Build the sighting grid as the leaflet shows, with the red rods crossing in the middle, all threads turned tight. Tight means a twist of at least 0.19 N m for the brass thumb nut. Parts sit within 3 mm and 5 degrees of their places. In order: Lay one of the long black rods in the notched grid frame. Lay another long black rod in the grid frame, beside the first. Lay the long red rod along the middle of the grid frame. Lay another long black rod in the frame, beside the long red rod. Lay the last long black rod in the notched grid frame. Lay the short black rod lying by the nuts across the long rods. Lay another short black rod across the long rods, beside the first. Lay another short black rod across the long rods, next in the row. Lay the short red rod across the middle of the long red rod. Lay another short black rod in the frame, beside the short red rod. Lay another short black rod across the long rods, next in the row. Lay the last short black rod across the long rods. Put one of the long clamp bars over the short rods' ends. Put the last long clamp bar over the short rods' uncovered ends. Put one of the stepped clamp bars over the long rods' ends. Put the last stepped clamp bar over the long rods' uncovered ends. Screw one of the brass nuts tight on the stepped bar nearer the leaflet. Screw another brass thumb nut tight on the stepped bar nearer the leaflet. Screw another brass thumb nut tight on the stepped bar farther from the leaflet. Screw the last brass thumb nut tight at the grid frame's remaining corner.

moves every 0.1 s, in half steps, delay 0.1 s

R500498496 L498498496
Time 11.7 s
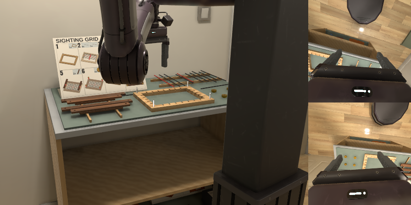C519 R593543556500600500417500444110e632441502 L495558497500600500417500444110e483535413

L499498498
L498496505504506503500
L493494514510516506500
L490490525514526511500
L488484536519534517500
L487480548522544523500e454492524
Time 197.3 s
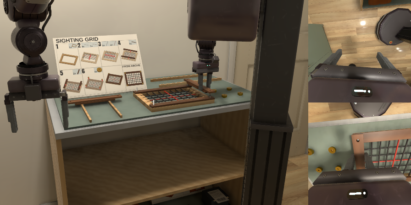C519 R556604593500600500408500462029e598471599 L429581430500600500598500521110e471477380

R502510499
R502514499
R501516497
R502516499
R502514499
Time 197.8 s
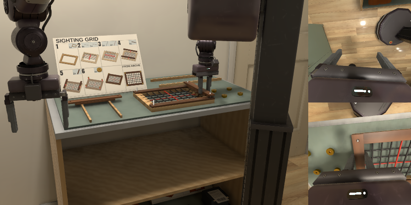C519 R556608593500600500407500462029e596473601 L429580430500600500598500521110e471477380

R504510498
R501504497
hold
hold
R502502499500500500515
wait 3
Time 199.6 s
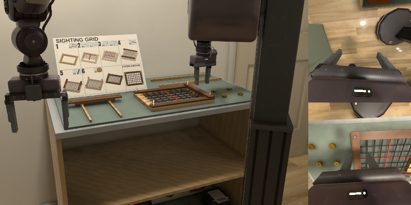C519 R552596592500600500410500456044e601470597 L429580429500600500598500521110e471477380

R397498489500462500500
R397500487500460500500
R396500485500460500500
R397498484500460500500
R397498484500460500500
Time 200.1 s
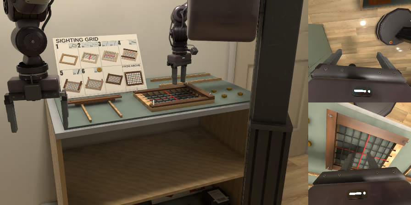C519 R524595589500600500431500428044e583483608 L429581430500600500598500521110e471477380

R396498485500460500500
R396498485500462500500
R396498485502462499500e397536502
R397498487503460501500e395526494
R397498487501460502500
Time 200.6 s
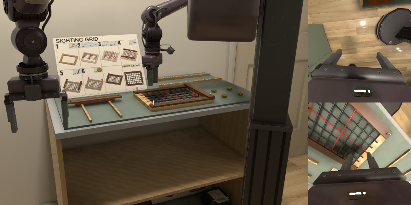C519 R495595585500600500462500407044e557496612 L429581430500600500598500521110e471477379

R398500486500460500500
R397498484500460500500
R397498484501462502500
R397498487501462502500
R398498486500460500500e402498451
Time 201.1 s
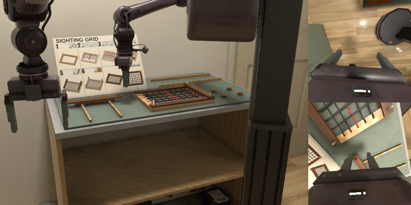C519 R466595581500600500500500400044e531501606 L429581430500600500598500521110e471477379

R398498486500460500500
R406500489501466502500
R425508491501472502500
R451516494501480502500
R477520498501490502500
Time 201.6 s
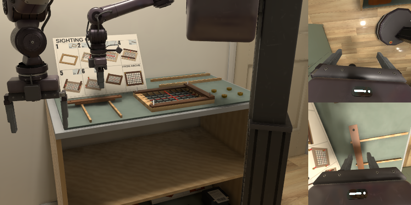C519 R440596578501600500533500406044e508501591 L428581429500600500598500521110e471477379

R496520502
R503512501
hold
hold
hold
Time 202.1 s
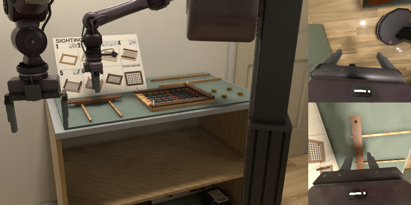C519 R436600578500600500537500407044e504503587 L429581429500600500598500521110e472477379

hold
hold
hold
R505498502
hold
R504498500
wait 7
R503510501
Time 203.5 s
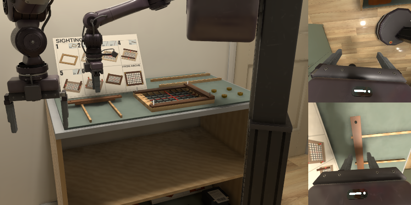C519 R436600578500600500537500407044e505503587 L429581429500600500598500521110e471477379

R504524503
R504538503500498500500
R502544504
R504540503
R503526501
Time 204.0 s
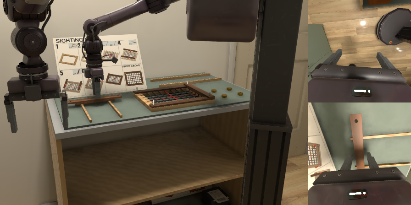C519 R436608578500600500538500408044e503507585 L429581429500600500598500521110e471477379

R504512500
hold
hold
R502498499500500500460
R502498499500500500460
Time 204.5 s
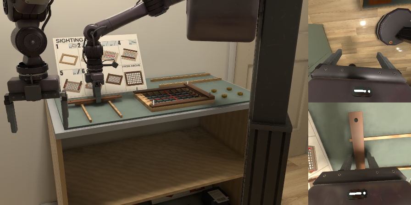C519 R436612578500600500538500408044e503509583 L429581429500600500598500521110e471477379

R504498498500500500460
hold
R503498501500500500467
hold
hold
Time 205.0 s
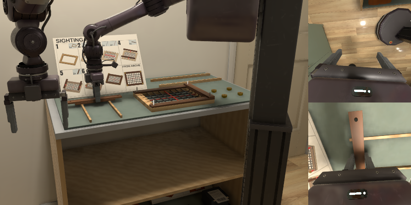C519 R436612578500600500538500408029e502509583 L429581429500600500598500521110e471477379

R504498500
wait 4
R503486501
R504470500
R504450500
R509436500498494501500
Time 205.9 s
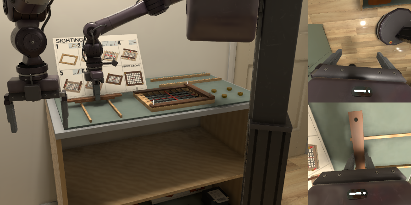C519 R436609578500600500538500408029e503507584 L429581429500600500598500521110e471477379

R520440500498482501500
R533458500500468500500
R547476500500454500500e528478531
R558488501500442500500e534476535
R564496501500434500500
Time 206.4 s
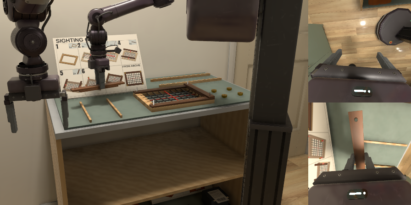C519 R443596578500600500558500419029e510500594 L429581429500600500598500521110e471477379

R569500501499430498500
R569498501500428500500
R569498501500428500500
R569498501500428500500
R567498502500430500500
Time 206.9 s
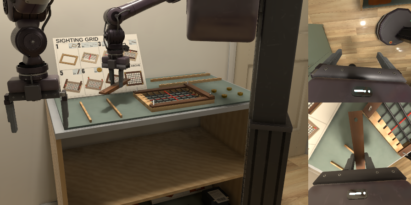C519 R460596579500600500596500472029e523496603 L429581430500600500598500521110e471477379

R560498501500436500500
R553500499500444500500e530488512
R544506499500456500500e521492508
R533512500500466500500e516498506
R522516501499478498500e505504502
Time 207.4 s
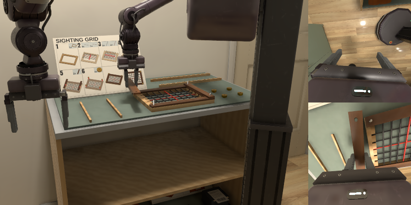C519 R475596579499600500596500528029e534493608 L429580430500600500598500521110e471476379

R509514500500490500500e495504498
R504510500
R502504499
hold
hold
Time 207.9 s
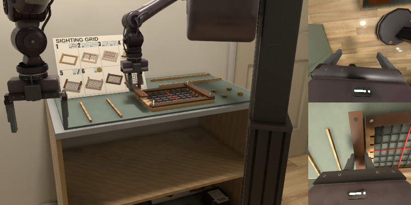C519 R478600579500600500593500538029e535493609 L429581430500600500598500521110e471477379

hold
hold
hold
R500498500
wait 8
R512500503
R525504506
R539506513500498500500
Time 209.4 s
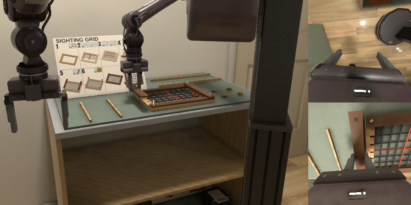C519 R479600579500600500593500538029e536493609 L429581430500600500598500521110e471477379

R547508515
R539510513
R523512507
R510510502
R502506499
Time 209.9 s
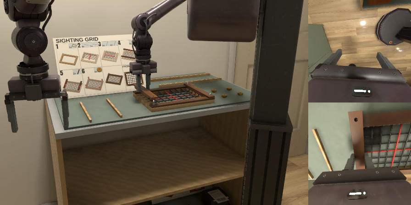C519 R488603582500600500592500538029e544493611 L429580430500600500598500521110e471477379

R501506497
R502508499
R503510501
R502512499
R502514499
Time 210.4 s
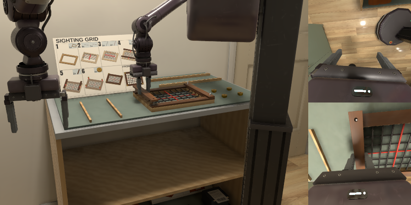C519 R488606582500600500592500539029e543494610 L429581430500600500598500521110e471477379

R502516499
R502514499
R502510499
R502504499
hold
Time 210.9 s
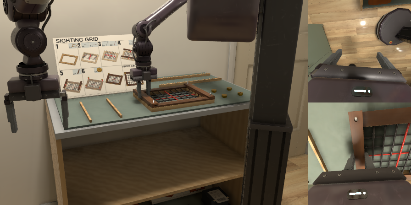C519 R488610582500600500592500538029e541496610 L429581430500600500598500521110e471477379

hold
R502498499500500500515
hold
hold
hold
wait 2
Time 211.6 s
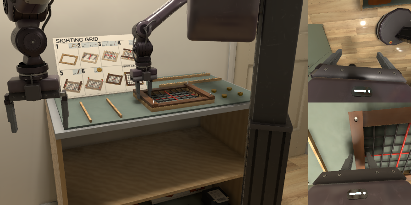C519 R488610582500600500592500539044e541496610 L429581430500600500598500521110e471477379

R502494499
R502482499
R504464500
R512444501
R529444504500498500495
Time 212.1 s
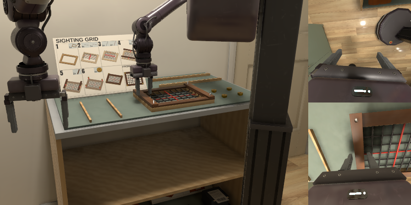C519 R488605582500600500592500539044e543495610 L429581430500600500598500521110e471477379

R554462508500496500500
R577480513500494500500
R593492518500492500500
R602498519499492498500
R603500518499492498500
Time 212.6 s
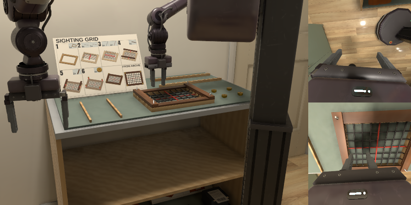C519 R506597586500600500590500543039e562490612 L429581430500600500598500521110e471477379

R601500517500492500500
R601500517500492500500
R601500517500492500500e602480459
R602500519500492500500
R601500517500492500500
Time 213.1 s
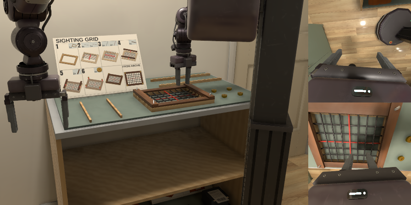C519 R534597591500600500587500550039e591485604 L429580430500600500598500521110e471477379

R603498518500492500500
R601498517500492500500e569464439
R601500517500492500500e562468435
R599500518500492500500
R601498517500492500500
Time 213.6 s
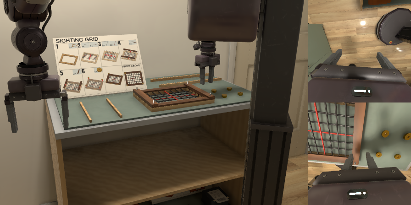C519 R562597596500600500583500556039e612476588 L429581430500600500598500521110e471477380

R591504515500494500500
R572512512500494500500e499468489
R549518510e492482506
R525520506
R507518501
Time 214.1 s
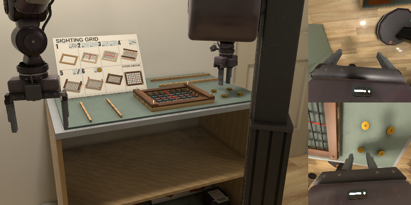C519 R581600600500600500580500560039e616467580 L429580430500600500598500521110e471477380

R504510498
R504502498
hold
hold
hold
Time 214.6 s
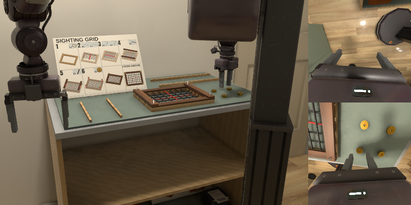C519 R581602600500600500580500560039e616468582 L429581430500600500598500521110e471477380

R502512499
R502528499
R501544497
R502550499501498502500e484536527
R502542499e491532518
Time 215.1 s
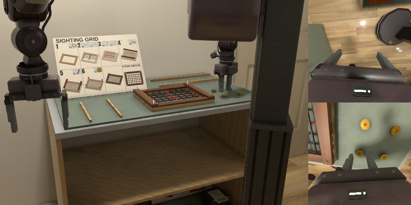C519 R581609600500600500580500560039e614472585 L429581430500600500598500521110e471477380

R502528499
R503514496
hold
hold
R500498500502500499461
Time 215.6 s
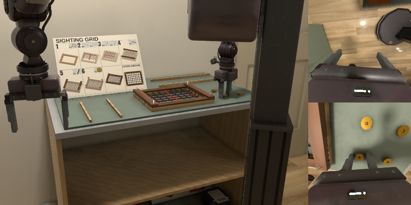C519 R581615600500600500579500561039e612477588 L429580430500600500598500521110e471477380

hold
hold
hold
hold
hold
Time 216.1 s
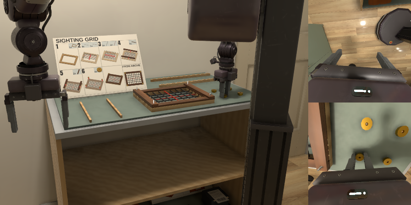C519 R581615600500600501579500561025e612477588 L429581430500600500598500521110e471477380

hold
hold
R502486499
R501468497
R501444497
R500428496498498501500e522452461
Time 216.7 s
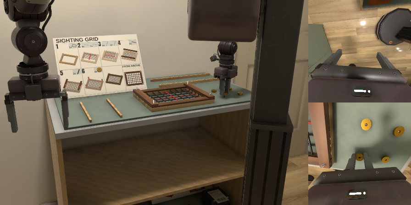C519 R581610600500600501579500561024e613475587 L429580430500600500598500521110e471477380

R487430491498486501500e515456466
R469442486500470500500e501466484
R445466477500450500500e483484515
R425486471500430500500e470504539
R410498465500416500500e458520555
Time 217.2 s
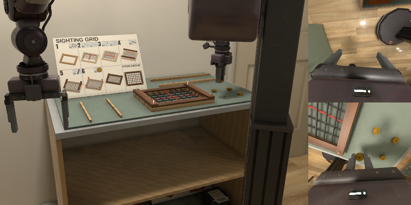C519 R572596596500600500558500581024e614465582 L429580429500600500598500521110e471477380

R403500462500410500500e449532561
R402498460500408500500e440536566
R403498459500408500500e435542564
R402500460500408500500e425552562
R400500461500408500500
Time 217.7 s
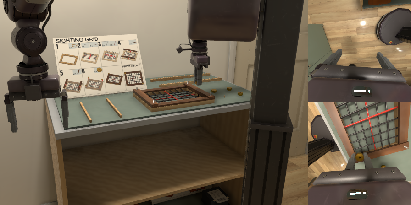C519 R545596586500600500476500597024e600473598 L429581430500600500598500521110e471476380

R402498460500408500500
R402498460500406500500
R402498460500406500500
R402498460501408502500
R405498463501412502500
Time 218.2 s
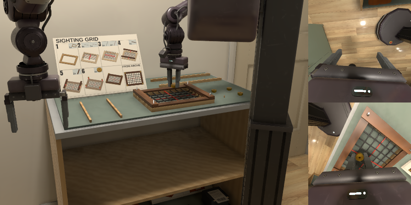C519 R517596575500600500409500542024e574489610 L429581430500600500598500521110e471477380

R412500464500418500500e396534505
R426500469500430500500
R442502476500446500500
R469510486500468500500
R489514494501484502500
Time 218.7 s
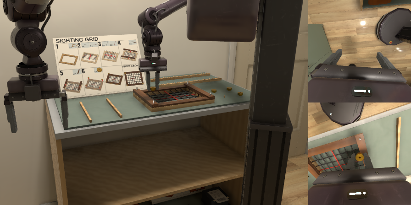C519 R497596567500600500402500478024e550498611 L429581430500600500598500521110e471477379

R499512498
R500506500
hold
hold
hold
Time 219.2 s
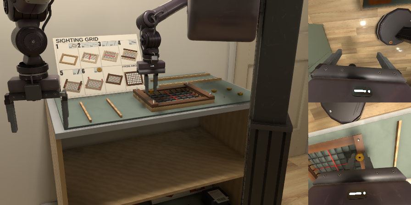C519 R496599567500600501404500474024e547499610 L429581430500600500598500521110e471477379

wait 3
R502498499
hold
hold
R506500489
R508504474499504498500
R514506458499506498500
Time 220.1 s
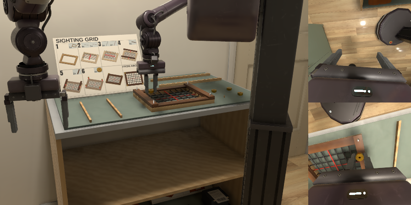C519 R496599566500600500403500474024e547499610 L429581430500600500598500521110e471477379

R515508451500508500500
R513510461500508500500
R509512476
R506510489
R503506496498500501500
